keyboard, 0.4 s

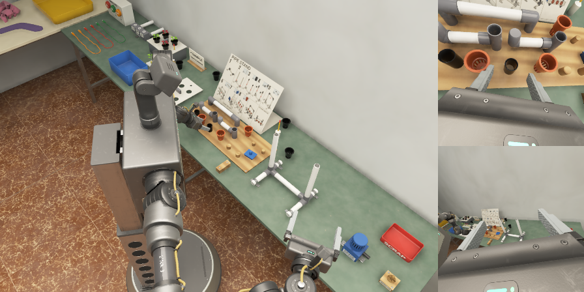R 260 884 472, 37 11 92, 92 7 -38, 110. L -90 1462 1402, 61 72 33, 48 -1 -88, 71. Base. Camera 2294, 0 76 65, 100 0 0

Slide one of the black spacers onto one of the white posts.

L> d18 f21 w10 x23
